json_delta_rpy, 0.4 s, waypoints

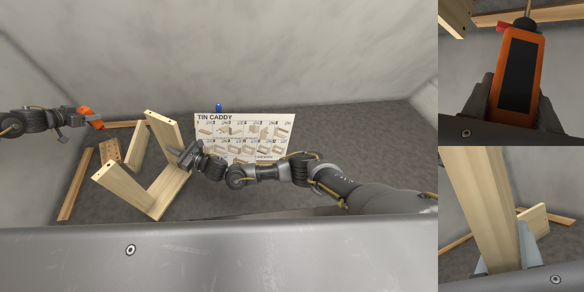R 463 182 213, 50 86 -3, 86 -50 -7, 18. L 635 545 222, 70 -33 -64, 42 91 -1, 42. Base. Camera 121 -1 763, 52 -2 -85, -3 -100 0

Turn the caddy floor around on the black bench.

{"right": {"position": {"x": -31.3, "y": 7.5, "z": 22.6}, "rotation": {"roll": 9.2, "pitch": 27.1, "yaw": 1.9}, "grip": 0.00}, "left": {"position": {"x": -1.5, "y": -0.6, "z": 1.5}, "rotation": {"roll": 0.1, "pitch": -0.1, "yaw": 0.0}, "grip": 0.29}, "base": {"forward": -0.1, "left": 0.0, "turn_left": -0.1}}
